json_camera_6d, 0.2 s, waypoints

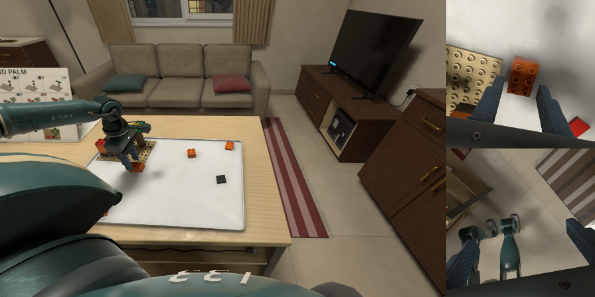R 425 113 208, 0 75 66, 86 34 -39, 110. L -322 46 636, 0 76 65, -4 65 -76, 42. Base. Head 31 41. Camera 495, 0 -75 -66
{"right": {"position": [0.425, 0.113, 0.208], "rotation": [0.515, -0.563, 0.647, 0.857, 0.338, -0.388], "gripper": 0.110}, "left": {"position": [-0.322, 0.046, 0.636], "rotation": [0.999, 0.022, -0.028, -0.035, 0.653, -0.756], "gripper": 0.042}, "base": [0.000, 0.000, 0.000], "head": [0.541, 0.717]}

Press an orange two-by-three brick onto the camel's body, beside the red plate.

{"right": {"position": [0.425, 0.113, 0.208], "rotation": [0.515, -0.563, 0.647, 0.857, 0.338, -0.388], "gripper": 0.110}, "left": {"position": [-0.322, 0.053, 0.642], "rotation": [0.999, 0.022, -0.027, -0.035, 0.653, -0.757], "gripper": 0.043}, "base": [0.000, 0.000, 0.000], "head": [0.539, 0.717]}
